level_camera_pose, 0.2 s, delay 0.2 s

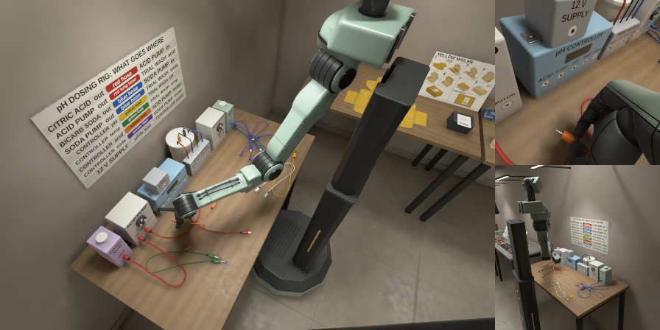R -253 1045 515, -24 94 -25, 6 28 96, 1, tips 23 38 129, 25 63 131, 8 54 76, -13 52 68. Base. Camera 1976, 2 78 62, 100 -3 0
R437761379476594475506528596001t500500500i500500500m500500500r500500500 B500500500

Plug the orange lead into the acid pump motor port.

R432765381461588472537543582000t501508497i502491494r500500499
